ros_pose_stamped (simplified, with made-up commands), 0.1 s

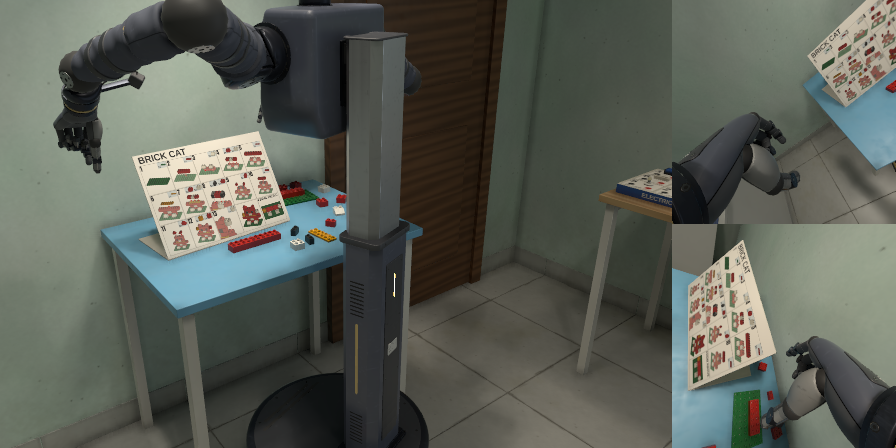R 435 -305 300, 0 0 -100, 83 56 0, 68, tips 15 -10 124, 15 104 124, 6 44 74, -10 40 67, -21 39 60. L 292 449 373, 0 0 -100, -94 34 0, 31, tips 15 -15 124, 15 -78 125, 6 -43 74, -10 -40 66, -21 -40 59. Base. Camera -777 1125 722, 52 -76 -39, -82 -57 -1
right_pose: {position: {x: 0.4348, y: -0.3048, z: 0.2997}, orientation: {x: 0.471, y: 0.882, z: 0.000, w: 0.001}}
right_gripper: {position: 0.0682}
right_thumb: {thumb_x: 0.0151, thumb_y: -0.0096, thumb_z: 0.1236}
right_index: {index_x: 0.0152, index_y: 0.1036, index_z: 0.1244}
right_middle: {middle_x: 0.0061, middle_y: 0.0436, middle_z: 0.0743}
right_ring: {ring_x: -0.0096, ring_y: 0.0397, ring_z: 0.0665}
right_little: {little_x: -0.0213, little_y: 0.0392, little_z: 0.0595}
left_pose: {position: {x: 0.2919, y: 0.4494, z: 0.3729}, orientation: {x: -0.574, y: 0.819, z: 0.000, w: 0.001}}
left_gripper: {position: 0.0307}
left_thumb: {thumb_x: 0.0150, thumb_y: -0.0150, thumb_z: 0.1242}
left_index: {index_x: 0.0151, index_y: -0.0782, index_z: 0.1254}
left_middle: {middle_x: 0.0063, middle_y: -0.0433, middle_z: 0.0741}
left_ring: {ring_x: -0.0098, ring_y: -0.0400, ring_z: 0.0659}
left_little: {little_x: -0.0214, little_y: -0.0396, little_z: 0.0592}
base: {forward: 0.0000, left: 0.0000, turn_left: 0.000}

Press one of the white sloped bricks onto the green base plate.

right_pose: {position: {x: 0.4026, y: -0.3153, z: 0.2716}, orientation: {x: 0.452, y: 0.892, z: 0.000, w: 0.001}}
right_gripper: {position: 0.0485}
right_thumb: {thumb_x: 0.0151, thumb_y: 0.0054, thumb_z: 0.1246}
right_index: {index_x: 0.0152, index_y: 0.0916, index_z: 0.1254}
right_middle: {middle_x: 0.0059, middle_y: 0.0434, middle_z: 0.0750}
right_ring: {ring_x: -0.0097, ring_y: 0.0397, ring_z: 0.0666}
right_little: {little_x: -0.0210, little_y: 0.0386, little_z: 0.0594}
left_pose: {position: {x: 0.2910, y: 0.4491, z: 0.3733}, orientation: {x: -0.573, y: 0.819, z: -0.001, w: 0.001}}
left_gripper: {position: 0.0308}
left_thumb: {thumb_x: 0.0150, thumb_y: -0.0151, thumb_z: 0.1242}
left_index: {index_x: 0.0152, index_y: -0.0777, index_z: 0.1254}
left_middle: {middle_x: 0.0063, middle_y: -0.0433, middle_z: 0.0742}
left_ring: {ring_x: -0.0099, ring_y: -0.0399, ring_z: 0.0655}
left_little: {little_x: -0.0212, little_y: -0.0396, little_z: 0.0593}
base: {forward: -0.0001, left: 0.0000, turn_left: 0.000}
